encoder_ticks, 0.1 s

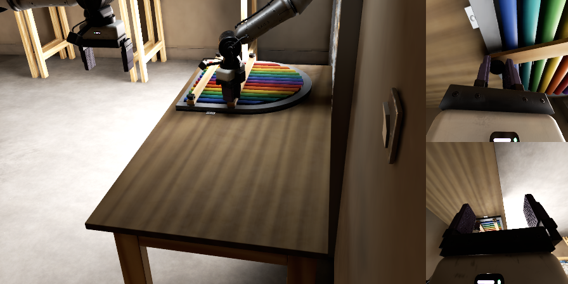R joints 65 7 -85 92 65 -92 84, 443 74 298, 0 0 -100, 0 -100 0, 94. L joints -12 62 -68 121 9 -59 141, 82 301 61, 0 0 -100, -91 41 0, 26. Torso joints 619. Base. Camera 1387 594 669, -83 -23 -50, -24 97 -6
2787,2125,1076,3100,2790,997,3006,94,1916,2759,1269,3426,2149,1382,3656,26,619,0,0,2048

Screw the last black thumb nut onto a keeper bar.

2787,2125,1076,3101,2790,997,3006,94,1954,2763,1221,3423,2145,1386,3487,0,619,0,0,2048
